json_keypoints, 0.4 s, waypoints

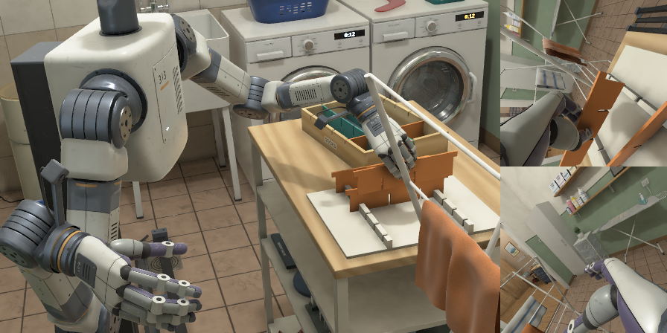R 291 -527 349, 89 36 -27, 38 -92 4, 96, tips 15 -12 123, 21 106 124, 4 106 125, -13 107 122, -28 104 102. L 575 207 123, 48 16 -87, -28 96 2, 0, tips 16 -40 124, 22 -55 125, 4 -53 125, -13 -50 122, -28 -51 109. Base. Camera 536 -1231 851, -19 88 -44, 98 17 -8
{"right": {"points": [183.5, -569.9, 381.5, 268.5, -473.3, 346.9, 312.9, -580.4, 351.4], "thumb": [14.9, -12.0, 123.1], "index": [21.1, 105.6, 124.2], "middle": [3.9, 106.3, 125.3], "ring": [-12.5, 106.7, 121.6], "little": [-28.1, 104.4, 102.2]}, "left": {"points": [517.9, 187.7, 226.7, 572.2, 216.2, 123.0, 577.7, 197.0, 122.6], "thumb": [16.0, -39.6, 123.9], "index": [21.5, -55.0, 125.2], "middle": [4.1, -52.9, 125.0], "ring": [-12.9, -50.3, 121.6], "little": [-27.9, -50.9, 109.2]}, "base": [0.0, 0.0, 0.000]}

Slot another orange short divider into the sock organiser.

{"right": {"points": [183.4, -570.0, 381.5, 268.4, -473.3, 346.9, 312.8, -580.4, 351.4]}, "left": {"points": [480.9, 338.8, 232.1, 534.0, 369.9, 128.6, 540.3, 350.4, 128.0], "thumb": [16.5, -51.8, 119.6], "index": [20.9, -48.7, 122.9], "middle": [4.3, -50.3, 123.9], "ring": [-11.9, -47.8, 120.4], "little": [-27.8, -50.9, 109.2]}, "base": [0.0, 0.1, 0.000]}
